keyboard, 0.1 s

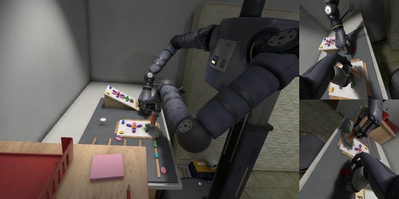R 26 504 956, 0 100 -1, -13 -1 -99, 20, tips 17 22 107, 17 71 108, 7 43 74, -10 40 66, -21 39 59. L 65 441 805, 0 100 0, 43 0 -90, 22, tips 17 -30 124, 23 -67 126, 6 -66 124, -10 -43 56, -22 -42 51. Base. Camera 531, 4 40 92, 100 -9 0

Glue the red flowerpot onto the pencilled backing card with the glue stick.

R> d1 f5 L> s3 x15
